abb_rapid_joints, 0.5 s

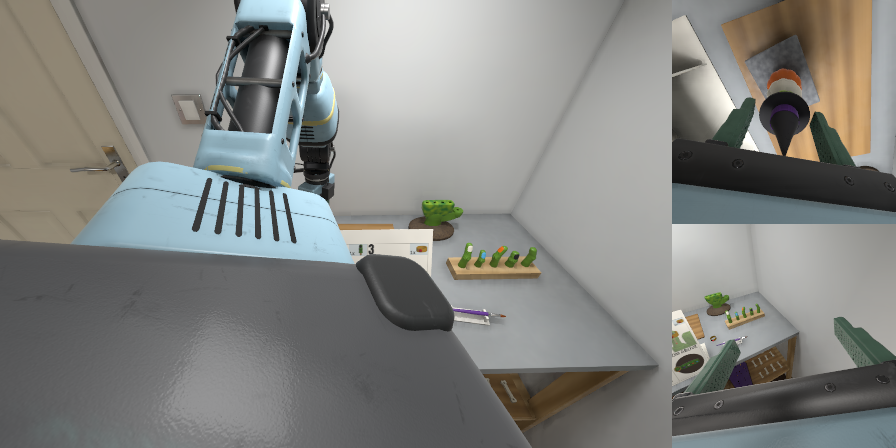R joints 85 44 -20 137 -110 81 19, 435 -140 506, 70 64 -31, 71 -66 23, 110. L joints -2 139 -61 102 2 32 66, 206 668 173, -1 0 -100, 70 71 -1, 65. Torso joints 458. Head 75 38. Camera 104 83 607, 20 76 -62, 97 -26 0
T_ROB_R: MoveAbsJ [85.4,43.7,-20.5,137.3,-109.9,80.8,19.4], vmax, fine, tool0;
T_ROB_R: g_MoveTo 110.0;
T_ROB_L: MoveAbsJ [-1.7,138.7,-60.8,102.3,1.6,32.3,65.7], vmax, fine, tool0;
T_ROB_L: g_MoveTo 64.9;
Set_torso [457.6];
Set_head [75.1,38.0];

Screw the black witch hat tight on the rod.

T_ROB_L: MoveAbsJ [-2.1,138.8,-60.8,102.3,2.3,32.2,67.0], vmax, fine, tool0;
T_ROB_L: g_MoveTo 38.9;
Set_head [75.0,38.0];
